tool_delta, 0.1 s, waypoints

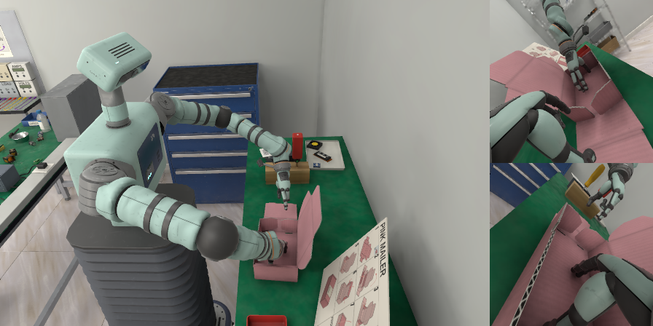R 54 902 781, 2 100 2, 46 -3 89, 81, tips 14 -7 102, 18 88 105, 4 90 105. L 92 832 999, -4 99 -15, -21 14 97, 43, tips 15 -3 100, 12 -82 103, 5 -37 62. Base. Camera 1745, -3 55 84, 100 6 0

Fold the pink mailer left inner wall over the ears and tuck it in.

R501499510503501500500t500500500i500500500m497505500 L505521499506510477516t499513503i500494500m500500500 B500500501
